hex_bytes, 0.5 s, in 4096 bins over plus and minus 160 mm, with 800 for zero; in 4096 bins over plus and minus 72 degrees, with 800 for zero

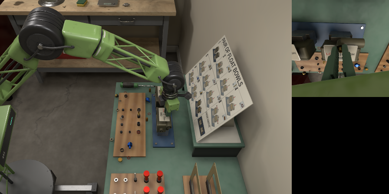R 105 855 655, 0 100 0, 28 0 -96, 11. Base. Camera 1866, 1 75 67, 100 -1 0

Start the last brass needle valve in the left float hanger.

7F98087FD8007FA7FCD91800800800
